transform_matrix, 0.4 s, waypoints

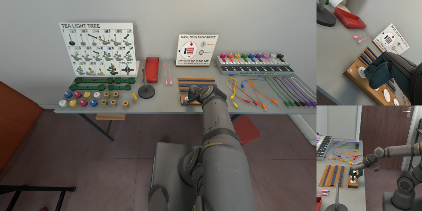R 377 31 35, 15 1 -99, 98 9 15, 0, tips 18 37 68, 14 41 105, 5 37 63. Base. Camera 10 166 479, 56 5 -83, 9 -100 0
matrix: -0.092 0.984 0.152 0.377 0.996 0.091 0.014 0.031 0.000 0.152 -0.988 0.035; gripper: 0.000; thumb: 0.018 0.037 0.068; index: 0.014 0.041 0.105; middle: 0.005 0.037 0.063
base: 0.000 0.000 0.000

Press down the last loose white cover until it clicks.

matrix: -0.090 0.985 0.147 0.376 0.996 0.089 0.010 0.032 -0.003 0.147 -0.989 0.022; index: 0.014 0.040 0.105
